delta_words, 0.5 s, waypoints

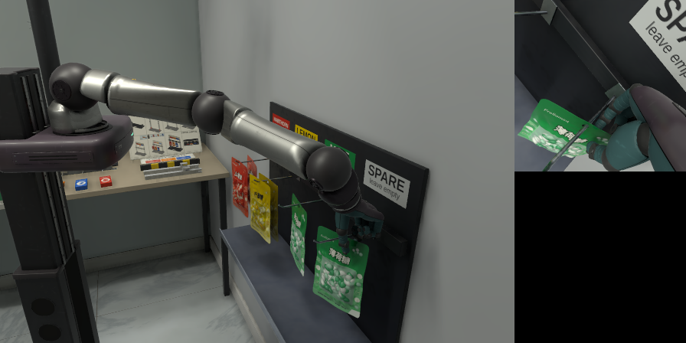R 198 430 676, 0 100 0, 76 0 65, 8, tips 15 31 124, 15 63 125, 6 44 74, -10 40 66, -22 39 60. Camera 1522, 0 36 93, 100 0 0

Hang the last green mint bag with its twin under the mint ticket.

R down 1 tipaway 0 close 7t500507500i500494500m499500500r500500500l500500501
